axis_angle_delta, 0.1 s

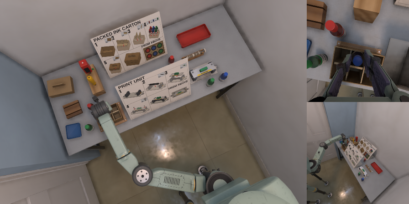R 829 358 97, 22 4 -98, 18 -98 0, 33. Base. Camera 504 200 1295, 20 -10 -97, -43 -90 0

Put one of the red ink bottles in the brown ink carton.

position: 0.0 0.0 0.3; rotation: 0.59 -0.81 -0.07 0.1
